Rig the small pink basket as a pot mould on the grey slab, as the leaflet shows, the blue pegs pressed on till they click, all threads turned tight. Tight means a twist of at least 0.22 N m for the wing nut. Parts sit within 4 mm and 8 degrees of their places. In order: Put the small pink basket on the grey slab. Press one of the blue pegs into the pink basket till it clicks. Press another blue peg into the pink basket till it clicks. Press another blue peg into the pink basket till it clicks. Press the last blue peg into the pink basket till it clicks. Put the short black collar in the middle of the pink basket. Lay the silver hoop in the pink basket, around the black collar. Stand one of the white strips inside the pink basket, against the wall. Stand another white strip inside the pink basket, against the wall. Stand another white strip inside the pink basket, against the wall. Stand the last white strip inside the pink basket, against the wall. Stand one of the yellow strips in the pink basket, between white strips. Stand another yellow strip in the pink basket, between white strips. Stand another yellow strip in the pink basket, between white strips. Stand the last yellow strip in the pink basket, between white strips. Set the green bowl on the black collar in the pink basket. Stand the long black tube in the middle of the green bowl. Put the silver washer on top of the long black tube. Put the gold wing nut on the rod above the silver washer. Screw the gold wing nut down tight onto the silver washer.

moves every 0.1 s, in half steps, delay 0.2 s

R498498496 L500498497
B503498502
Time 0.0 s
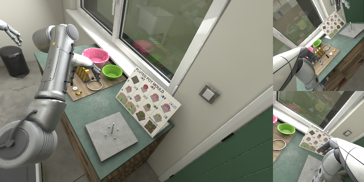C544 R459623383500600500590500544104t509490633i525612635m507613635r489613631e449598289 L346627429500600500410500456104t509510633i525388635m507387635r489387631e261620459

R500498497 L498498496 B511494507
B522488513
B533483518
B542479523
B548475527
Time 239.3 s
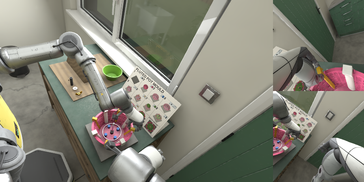C544 R530634293500600500579500561104t509490633i525612635m506613635r489613631e462587205 L531680355500600500402500521010t516467634i517431635m507452568r488453560e438601412

Lt503465485
L496496501t503465485
Lt503465485
L496498501t503465485
Lt503465485
Lt503465485
Lt503465485
L499504501t503465485
L499512501501498499500t503465485
L497518500t503465485
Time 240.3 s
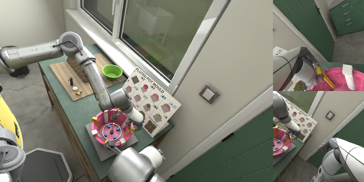C544 R530634293500600500579500561104t509490633i525612635m506613635r489613631e462587205 L531680355500600500402500521010t516467634i517431635m507452568r488453560e438601412

L494518500t503465485
L496514501t503465485
L496510501499500499500t503465485
Lt503465485
Lt503465485
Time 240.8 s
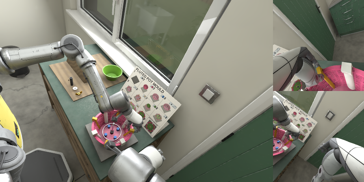C544 R530634293500600500579500561104t509490633i525612635m506613635r489613631e462587205 L531685355500600501402500520010t516467634i517431635m507452568r488453560e439604412

Lt503465485
Lt503465485
Lt502473490i504527489
Lt500490498i501509498
Lt500501500i501500500
Li500499500
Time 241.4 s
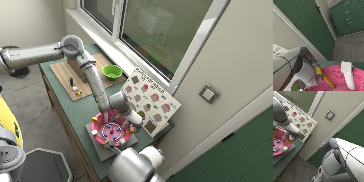C544 R530634293500600500579500561104t509490633i525612635m506613635r489613631e462587205 L531686355501600500402501520010t516468634i516431635m507452568r488453560e439605413

hold
Lt500500499i500499500
Lt500502500i501498500
Lt499505500i500495500m500501503r500501503
Lm500501506r501503506
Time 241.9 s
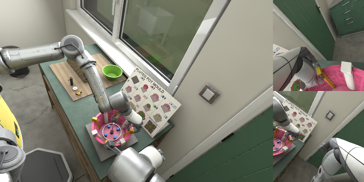C544 R530634293500600500579500561104t509490633i525612635m506613635r489613631e462587205 L531686355501600500402501520014t515470633i516428635m507452568r488453560e439605413

Lt500503500i500498500m500500507r501503507
L496494501m500500507r500502507
L496478501i500501500m500500503e500482492
L496456501500498500500t500500501m500500502r500500503
L494426508500490503500m500500502
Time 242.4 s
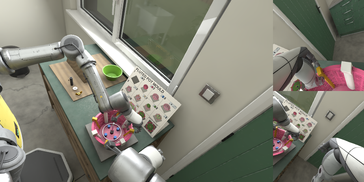C544 R530634293500600500579500561104t509490633i525612635m506613635r489613631e462587205 L531685356501600500402501520020t515474634i517424635m507453576r489457569e439605413

L491412522498482504500m500500504r500500501
L481442559497472506500t500497499i500503499m500500503e475454518
L472482593498464507500t500499500i499501500
L467504614497462508500t500499500i500501500
L465512621496462507500e466496554
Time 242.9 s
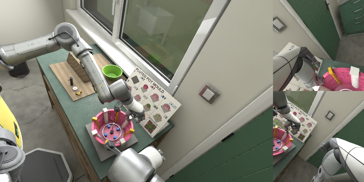C544 R530634292500600500579500561104t509490633i525612635m506613635r489613631e462587205 L528669364498600499400498503018t515473634i517426635m507453580r489457571e434593414

L464512622496462507500e465496550
L463510621496460507500t500499500e465500550
L464510619496460507500e465504547
L465512621496462507500e466506543
L464512622496462507500t500496499i500503499e466510543
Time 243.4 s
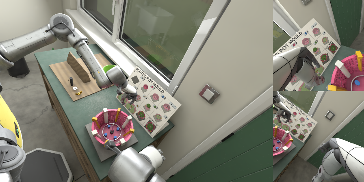C544 R530634293500600500579500561104t509490633i525612635m506613635r489613631e462587205 L519672397493599492406491467017t515473634i517426635m507453580r489457571e423590430

L464512622494462505500t500499500i500501500e466508540
L463512621493462504500t500497500i500502500e466510537
L464510619494462503500t500494499i500505499m500500498r500500498e468510533
L463512621496462504500t500501500i500501500m499500500r500500501
L464510619494462503500m500500501r500500501
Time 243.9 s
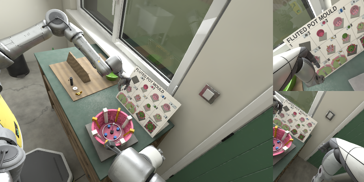C544 R530634293500600500579500561104t509490633i525612635m506613635r489613631e462587205 L510676430493598482425483436014t515470634i517427635m507453580r489457571e412592442

L463510621493462501500
L463512621493462501500t500501500e478520523
L463512621493462501500t500496500i500502500m500500499r500500499e484520518
L463510621494460500500t500499500i499500500m499500500r501500500e487526518
L463510618494462500500t500497500i500502500e492530515
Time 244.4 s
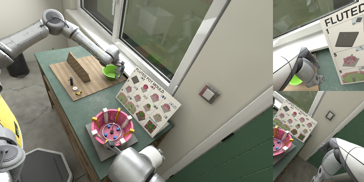C544 R530634293500600500579500561104t509490633i525612635m506613635r489613631e462587205 L501680463499596474452476415014t515471634i517428635m507453580r489457572e403596451

L461512619494462500500t500501500i499500500e498534513
L463510621493462498500e504540510
L463510618494462497500r499500500e510546507
L463512615496462498500e521552499
L466512607496464498500i500501500e531558490
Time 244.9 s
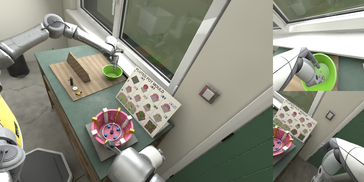C544 R530634293500600500579500561104t509490633i525612635m506613635r489613631e462587205 L491683496510594468486469406012t515469634i516429635m506453580r490457571e400604456

L475520579497472497500
L483526549500480497500
L491524522501488499500
L496518504
L497508497
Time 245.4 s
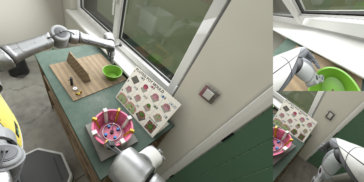C544 R530634293500600500579500561104t509490633i525612635m506613635r489613631e462587205 L485689518521592468510465407012t515470634i516429635m506453580r489457571e405617455

hold
hold
L496512496
L496524496t500499500i500501500
L496532496t501497500i501503500
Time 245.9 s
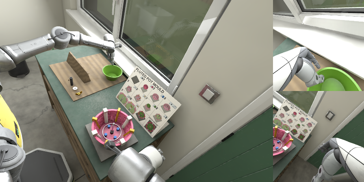C544 R530634293500600500579500561104t509490633i525612635m506613635r489613631e462587205 L485691518521593469511466407012t515470634i516429635m506453580r489457571e406619455

L497530497t502490498i502510498m500500498r500500498
L497524497t500498500i500502500m500500501r501500500
L496514498t501494499i500506499m500500499r500500499
L496504498t499504501i498496501m500500501r500500501
hold
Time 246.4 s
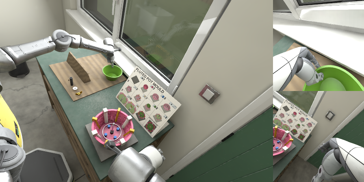C544 R530634293500600500579500561104t509490633i525612635m506613635r489613631e462587205 L485699517521593469511466407004t516464633i518434635m506453580r489457571e407624455

Li499496501
Lt500500501i500501500
Lt501496500i501505500
Lt501495500
Lt501495500i500504500
Lt501496500i500505500
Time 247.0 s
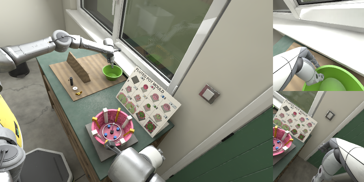C544 R530634293500600500579500561104t509490633i525612635m506613635r489613631e462587205 L485699517521593469511466407006t516465634i517434635m506453580r489457571e407624455

Lt500496500
Lt501496500i501505500
Lt501496500i501505500
Lt500496500i500503500
Lt501488495i502514494m500500499r500500499
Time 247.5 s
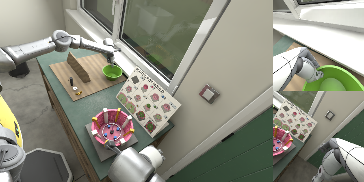C544 R530634293500600500579500561104t509490633i525612635m506613635r489613631e462587205 L485699517521593469511466407000t517459634i517441636m506453580r489457571e407624455

Lt503474488i505527486m500500496r500500497
Lt505463480i508535478
Lt505464481i507533480m500500497r500500497
L496496498t504465481m501500497r500500497
L496478498t504465481m501500497r500500497
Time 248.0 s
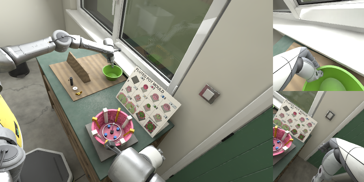C544 R530634293500600500579500561104t509490633i525612635m506613635r489613631e462587205 L485699517521593469511466407000t517457634i518444635m506453577r489457569e407624455

L497454497500502500500t504465481m500500497r500500497
L497422489499510499500t504465481m500500497r500499497e496454501
L501404475499518499500t504465481m500500497r500499497
L510422441497526500500t505465481m500500497r500499497
L521456409497530500500t505465481m500500497r500499498
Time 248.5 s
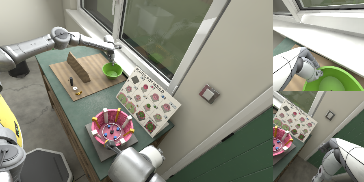C544 R530634293500600500579500561104t509490633i525612635m506613635r489613631e462587205 L486690516520592468508466406000t517456634i518444635m507453573r489456564e405618455

L526474390497534500500t505465481m500499497r500499498e483454500
L527476383496534501500t505465481r500498499
L527476381496534501500t505465481m500499499
L527476381496534501500t505465481
L527476381496536501500t505465481e515478483
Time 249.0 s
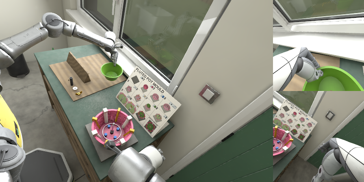C544 R530634293500600500579500561104t509490633i525612635m506613635r489613631e462587205 L491677492510592463482465408000t517456634i518444635m507452568r489454561e398602456

L527476381496536501500t505465481e522478479
L530476381496534501500t505465481e528484477
L529476379496534501500t505465481e532488475
L527476381496534501500t505465481e535490473
L527476381496534501500t505465481e539492469
